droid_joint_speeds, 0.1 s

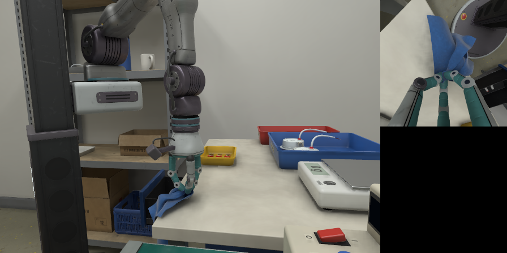R joints 78 62 114 4 -150, 125 -315 777, 0 1 -100, 31 95 1, 0, tips 0 -3 122, 6 4 123, -5 3 122. Torso joints 666. Camera -153 -757 987, 54 83 -14, 83 -55 -3

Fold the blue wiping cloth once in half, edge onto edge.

[-0.16, 0.09, -0.36, 0.28, 0.16, 0.63, 0.000, 0.000, 0.000, 0.000, 0.000, 0.000, 0.000, 0.000, 0.000, 0.000]
